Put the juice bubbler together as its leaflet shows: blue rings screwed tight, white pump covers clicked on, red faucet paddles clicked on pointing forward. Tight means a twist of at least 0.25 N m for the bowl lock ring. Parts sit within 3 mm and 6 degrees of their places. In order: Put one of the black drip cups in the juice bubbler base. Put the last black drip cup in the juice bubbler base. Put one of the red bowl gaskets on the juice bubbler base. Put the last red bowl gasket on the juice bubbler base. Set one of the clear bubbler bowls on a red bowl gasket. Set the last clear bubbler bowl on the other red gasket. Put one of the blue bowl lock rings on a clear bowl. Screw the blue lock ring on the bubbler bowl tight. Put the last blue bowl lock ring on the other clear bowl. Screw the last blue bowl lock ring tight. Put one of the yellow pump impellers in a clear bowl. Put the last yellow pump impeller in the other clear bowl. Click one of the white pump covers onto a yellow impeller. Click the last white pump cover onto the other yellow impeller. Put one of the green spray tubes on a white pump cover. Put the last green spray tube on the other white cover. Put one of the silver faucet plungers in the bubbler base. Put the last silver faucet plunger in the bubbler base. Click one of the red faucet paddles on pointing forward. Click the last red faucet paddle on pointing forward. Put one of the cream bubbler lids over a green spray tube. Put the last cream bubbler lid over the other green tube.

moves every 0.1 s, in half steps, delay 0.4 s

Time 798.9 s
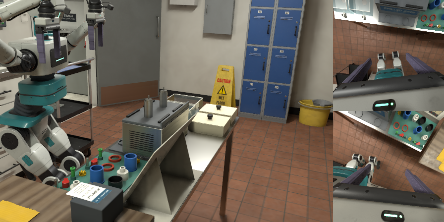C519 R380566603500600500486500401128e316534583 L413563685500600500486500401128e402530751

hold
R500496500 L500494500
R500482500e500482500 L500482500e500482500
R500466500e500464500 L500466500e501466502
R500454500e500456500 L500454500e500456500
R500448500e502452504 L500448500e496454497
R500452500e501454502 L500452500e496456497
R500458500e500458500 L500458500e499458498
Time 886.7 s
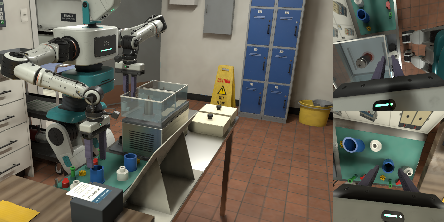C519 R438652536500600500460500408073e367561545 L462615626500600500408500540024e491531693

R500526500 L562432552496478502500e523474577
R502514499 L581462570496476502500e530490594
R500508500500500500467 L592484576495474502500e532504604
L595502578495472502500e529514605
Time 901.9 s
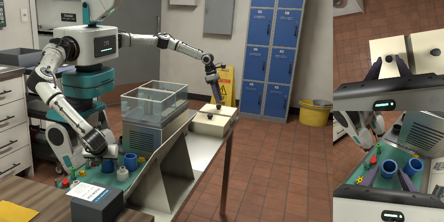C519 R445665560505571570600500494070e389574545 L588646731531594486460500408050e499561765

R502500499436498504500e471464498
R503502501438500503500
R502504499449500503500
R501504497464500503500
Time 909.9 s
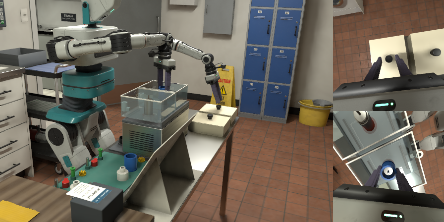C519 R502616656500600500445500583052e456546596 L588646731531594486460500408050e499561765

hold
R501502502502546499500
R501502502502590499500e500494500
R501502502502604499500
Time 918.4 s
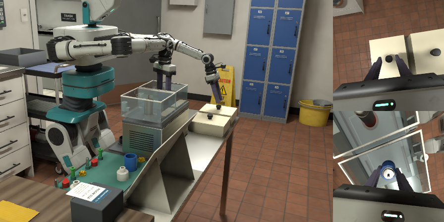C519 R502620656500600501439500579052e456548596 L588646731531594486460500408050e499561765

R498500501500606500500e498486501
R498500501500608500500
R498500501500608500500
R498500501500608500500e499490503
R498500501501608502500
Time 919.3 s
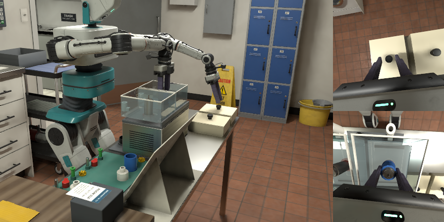C519 R502620656501600500566500575052e456545597 L588646731531594486460500408050e499561765

R499500503503608501500
R499500503503608501500e497484503
R501500502502608499500
R501500502502608499500
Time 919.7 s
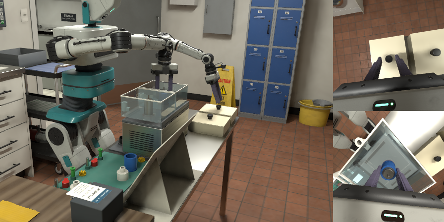C519 R502620656500600500600500492052e456543597 L588646731531594486460500408050e499561765

R501500502502608499500e497484503
R501500502502608499500
R501500502502608499500e495480504
R501500502502608499500
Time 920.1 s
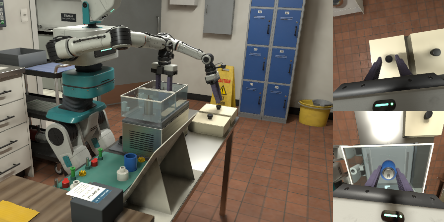C519 R502620656500600500562500422052e455540599 L588646731531594486460500408050e499561765

R501500502502608499500
R501500502502608499500e497482508
R501500502502606499500
R501500502502606499500e495478509
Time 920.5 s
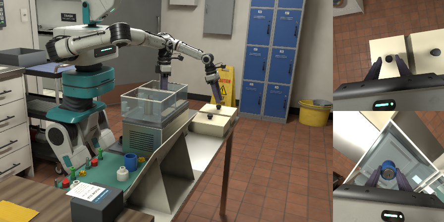C519 R502621656500600500495500400052e455536600 L588646731532594486460500408050e499561765

R500500500502608499500
R500500500502608499500e494476511
R500500500502608499500
R500500500502608499500
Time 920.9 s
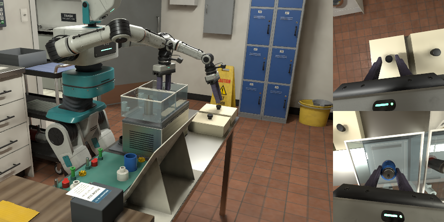C519 R502621656500600500417500444052e454531603 L588646731531594486460500408050e499561765

R500500500500600500500e492478517
R500500500500562500500
R500500500499522498500
hold
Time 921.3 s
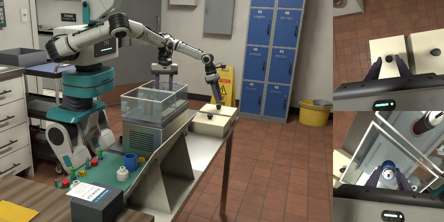C519 R502621656500600500401500512052e453527605 L588646731531594486460500408050e499561765

hold
R500500500499500498514
R500500500499500498511
hold
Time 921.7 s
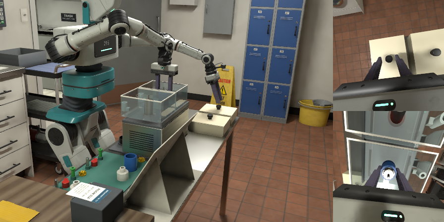C519 R502621656500600500408500539052e452525607 L588646731531594486460500408050e499561765

hold
R500500500500492500500
R500500500500454500500
R502500499500416500500
R500502500500398500500e505520482
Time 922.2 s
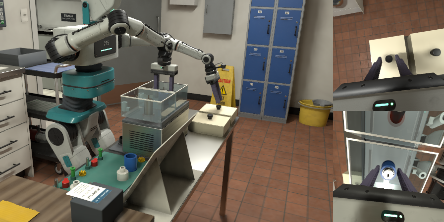C519 R502621656500600500408500539066e452525607 L588646731532594486460500408050e499561765

R500500500500394500500
R500500500500394500500
R500500500500394500500e503520488
R502500499499394498500
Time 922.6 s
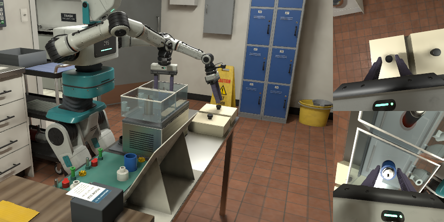C519 R502621656500600500401500487063e453528604 L588646731531594486460500408050e499561765

R500500500499394498500e502514490
R500500500500394500500
R500500500498400501500
R500502500498432501500
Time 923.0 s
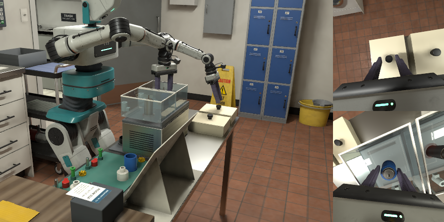C519 R502621656501600500442501419063e454533601 L588646731531594486460500408050e499561765

R500500500500466500500
hold
R500500500500498500500
hold
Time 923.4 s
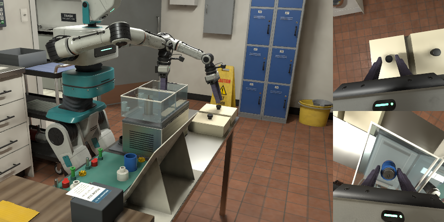C519 R502621656500600500507500400063e455537600 L588646731531594486460500408050e499561765

R498502501500500500477
hold
hold
hold
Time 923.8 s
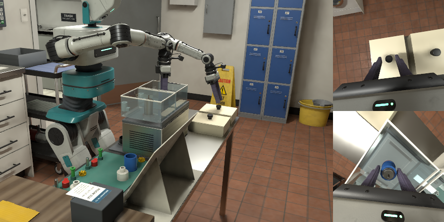C519 R502621656500600500512500401063e455537599 L588646731532594486460500408050e499561765

hold
hold
hold
hold
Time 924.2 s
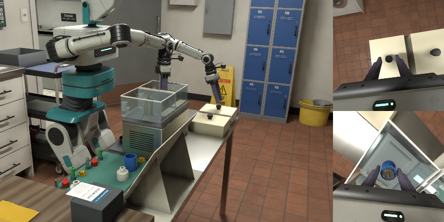C519 R502621656500600500512500401052e455537599 L588646731531594486460500408050e499561765

R500500500500544500500e498488505
R500500500500588500500
R500500500500604500500e496478511
R500500500500602500500
R501500502500590500500
R500500500502574499500e497484508
